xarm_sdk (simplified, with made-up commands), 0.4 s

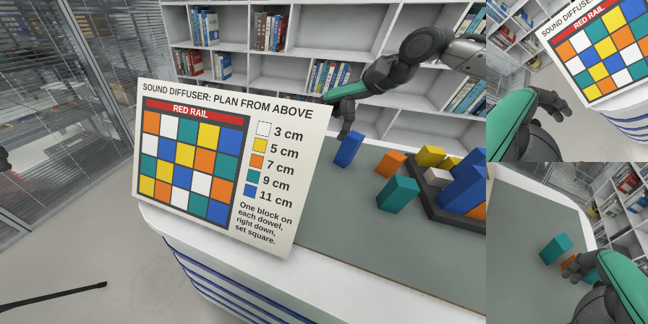R 648 -223 151, -2 -1 -100, 80 60 -2, 63, tips 15 7 125, 24 86 126, 6 86 125, -10 41 66, -21 39 60. L 364 313 253, 0 -1 -100, -98 20 0, 62, tips 15 -8 124, 24 -86 125, 6 -86 125, -10 -40 66, -21 -39 60. Base. Head 0 22. Camera 242 0 392, 75 0 -66, 0 -100 0
right.set_servo_cartesian([648.3, -223.2, 150.9, -178.8, -0.2, 126.7])
right.set_gripper_position(561)
right.move_thumb(14.8, 7.5, 124.7)
right.move_index(24.0, 85.9, 125.8)
right.move_middle(6.1, 85.8, 125.0)
right.move_ring(-10.1, 40.5, 65.9)
right.move_little(-21.2, 39.3, 59.6)
left.set_servo_cartesian([363.9, 313.4, 253.1, 179.9, -0.3, -101.3])
left.set_gripper_position(551)
left.move_thumb(15.5, -8.3, 123.9)
left.move_index(23.5, -85.5, 125.1)
left.move_middle(6.1, -85.6, 124.9)
left.move_ring(-10.1, -40.1, 66.0)
left.move_little(-21.5, -39.4, 59.8)
base.move(0.0, 0.0, 0.0)
head.move(0.0, 21.5)

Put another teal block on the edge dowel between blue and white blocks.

right.set_servo_cartesian([717.7, -150.5, 146.8, -179.4, 0.0, 110.3])
right.move_thumb(14.8, 7.6, 124.7)
right.move_index(24.0, 86.1, 125.8)
right.move_middle(6.1, 85.9, 124.9)
right.move_ring(-10.1, 40.5, 66.0)
right.move_little(-21.3, 39.1, 58.8)
left.set_servo_cartesian([363.9, 313.4, 252.7, 179.9, -0.4, -101.3])
left.move_index(23.5, -85.7, 125.1)
left.move_middle(6.1, -85.7, 125.0)
left.move_ring(-10.2, -40.1, 65.8)
left.move_little(-21.0, -39.4, 59.5)
base.move(0.0, 0.2, 0.0)
